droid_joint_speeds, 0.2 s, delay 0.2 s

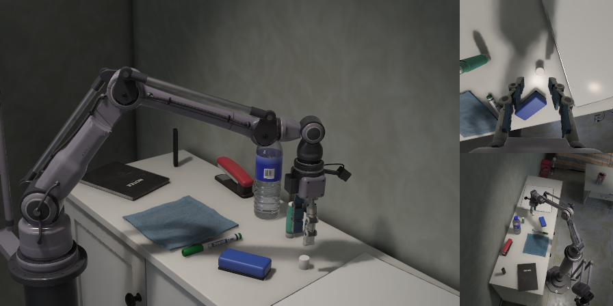R joints 35 37 107 0 91 -16, 459 -321 87, -1 0 -100, -32 -95 0, 48. Camera -446 -1227 766, 57 74 -37, 80 -60 2

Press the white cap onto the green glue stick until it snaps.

[0.00, 0.00, 0.01, 0.00, 0.00, 0.00, 0.55]
